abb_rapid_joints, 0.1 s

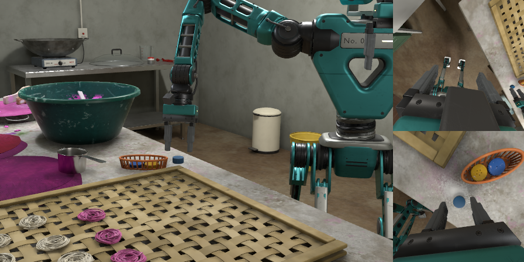R joints 32 122 -83 121 -83 24 -2, 213 -520 44, 26 0 -97, -1 -100 0, 55. L joints 115 9 -92 75 -67 98 -112, 452 -9 316, 0 0 -100, 0 -100 0, 94. Torso joints 132. Camera 1484 -244 405, -96 -17 -23, -18 98 1
T_ROB_R: MoveAbsJ [32.4,122.2,-82.5,120.7,-83.2,23.9,-2.3], vmax, fine, tool0;
T_ROB_R: g_MoveTo 54.7;
T_ROB_L: MoveAbsJ [114.6,8.8,-91.5,75.4,-67.0,98.2,-112.1], vmax, fine, tool0;
T_ROB_L: g_MoveTo 94.0;
Set_torso [131.8];

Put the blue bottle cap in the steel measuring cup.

T_ROB_R: MoveAbsJ [31.8,121.0,-82.6,120.0,-84.3,23.3,-1.3], vmax, fine, tool0;
T_ROB_L: MoveAbsJ [114.5,8.8,-91.5,75.3,-67.0,98.2,-112.2], vmax, fine, tool0;
